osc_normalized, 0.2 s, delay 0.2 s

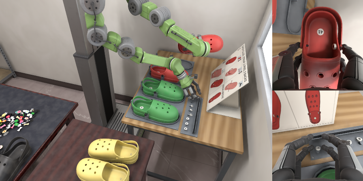R 626 -50 35, 67 -11 -74, -15 -99 2, 21, tips 18 -19 146, 18 19 147, -18 19 146, -18 -18 147. L 561 183 251, -15 90 -42, -25 38 89, 111, tips 18 73 146, 18 -54 151, -18 -46 152, -18 61 150. Base. Camera 615 -1040 898, -28 70 -66, 94 35 -3

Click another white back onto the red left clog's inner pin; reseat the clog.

[0.000, -0.002, -0.012, 0.011, -0.009, -0.008, 0.66, 0.000, 0.000, 0.000, 0.000, 0.000, 0.000, 0.000, 0.000, 0.000, 0.000, 0.000, 0.000, 0.000, 0.000, 0.000, 0.000, 0.000, 0.000, -0.51, 0.000, 0.000, 0.000, 0.000, 0.000, 0.000, 0.000, 0.000, 0.000, 0.000, 0.000, 0.000, 0.000, 0.000, 0.000]
